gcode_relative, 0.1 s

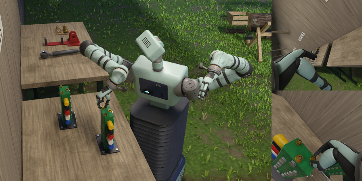R 517 -129 230, 0 0 -100, 74 -67 0, 8, tips 12 25 104, 13 54 105, 6 37 54. L 421 363 399, 33 0 -94, -94 0 -33, 81, tips 13 11 103, 20 -88 105, 5 -90 105. Base. Camera 1702 627 1157, -78 -37 -51, -45 89 4

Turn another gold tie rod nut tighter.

T1 G91 G1 X0.0 Y0.0 Z0.0 A0.0 B0.0 C0.0 S20.1
T1 M100 (thumb) 0.3 -0.9 0.3
T1 M100 (middle) -0.5 -0.6 1.9
